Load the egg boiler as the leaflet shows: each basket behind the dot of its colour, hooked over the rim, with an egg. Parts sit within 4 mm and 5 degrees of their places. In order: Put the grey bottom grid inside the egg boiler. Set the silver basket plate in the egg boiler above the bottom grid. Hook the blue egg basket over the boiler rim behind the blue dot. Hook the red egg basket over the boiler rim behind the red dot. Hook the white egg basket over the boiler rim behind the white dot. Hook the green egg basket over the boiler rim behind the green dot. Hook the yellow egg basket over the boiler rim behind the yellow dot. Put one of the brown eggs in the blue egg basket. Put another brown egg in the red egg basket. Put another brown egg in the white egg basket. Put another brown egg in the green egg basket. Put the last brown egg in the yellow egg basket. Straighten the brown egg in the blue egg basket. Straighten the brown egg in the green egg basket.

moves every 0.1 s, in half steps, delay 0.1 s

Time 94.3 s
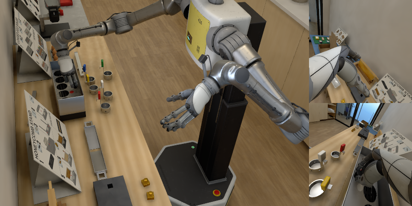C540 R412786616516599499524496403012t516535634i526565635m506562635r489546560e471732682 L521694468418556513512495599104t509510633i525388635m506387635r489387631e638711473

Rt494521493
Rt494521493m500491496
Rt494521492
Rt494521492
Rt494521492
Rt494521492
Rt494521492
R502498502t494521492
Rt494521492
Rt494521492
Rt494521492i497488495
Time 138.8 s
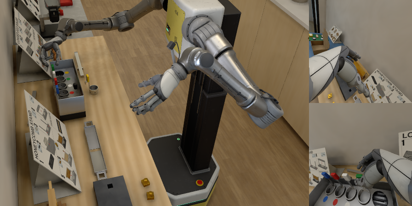C540 R384763632519565426403499474031t515527635i526574636m507574636r489543571e471749723 L496694486418556513513495599104t509510633i525388635m506387635r489387631e613711491

R590490513496508513500
R613518516495508515500
R617538516493508514500e633564513
R619550513493506514500e643562502
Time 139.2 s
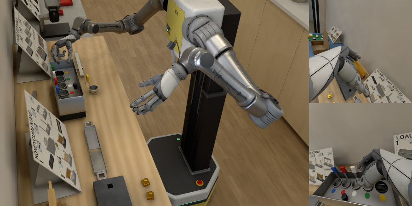C540 R403765635508564424403489480031t515527635i526574636m507574636r489543571e493760729 L497694486418556513513495599104t509510633i525388635m506387635r489387631e613711491

R614552512494506511500e644550498
R606552512494506511500e636536498
R592548511495504507500
R556542507497502505500
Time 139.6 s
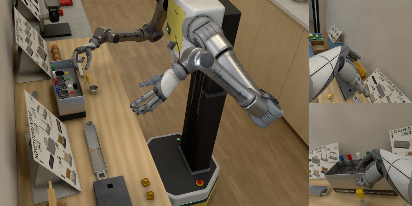C540 R425776637500562421403481485031t515527635i526574636m507574636r489543571e520768728 L497694486418556513513495599104t509510633i525388635m506387635r489387631e613711491

R523534504
R502522502
R500510502
hold
